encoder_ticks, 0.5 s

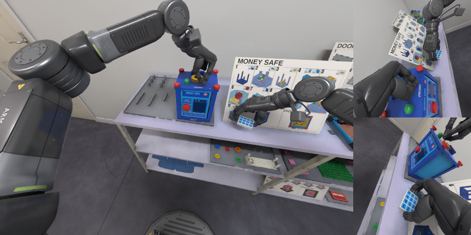R joints 95 54 -82 94 103 -61 -34, 548 -198 75, 7 -3 -100, 36 93 0, 55, tips 15 11 124, 24 81 125, 7 81 125, -10 42 56, -22 41 51. L joints 117 23 -89 74 109 -64 -6, 586 7 229, 1 -1 -100, -52 86 -1, 0, tips 14 -41 119, 24 -48 125, 4 -48 124, -10 -43 55, -22 -42 50. Torso joints 188. Base. Head 12 38. Camera 156 16 470, 67 16 -73, 20 -98 -3
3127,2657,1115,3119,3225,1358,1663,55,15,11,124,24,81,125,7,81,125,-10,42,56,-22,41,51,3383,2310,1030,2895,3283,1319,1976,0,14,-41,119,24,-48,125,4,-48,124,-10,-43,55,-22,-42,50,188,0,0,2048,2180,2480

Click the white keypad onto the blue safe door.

3185,2608,1064,3185,3123,1334,1651,40,16,28,122,23,73,124,6,72,124,-11,43,56,-22,42,50,3385,2311,1031,2896,3283,1318,1976,0,19,-69,104,19,-33,117,4,-34,114,-10,-43,57,-21,-41,52,187,0,0,2048,2179,2480
